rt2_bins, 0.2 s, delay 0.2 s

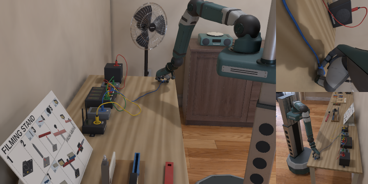R 580 -324 0, 3 -50 -86, 100 5 0, 1, tips 18 35 106, 18 57 108, 6 44 67. Base. Camera -105 1453 698, 41 -83 -38, -90 -44 1

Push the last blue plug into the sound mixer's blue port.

0 131 132 148 132 124 124 255 127 125 130 127 131 130 128 129 128 128 128 128
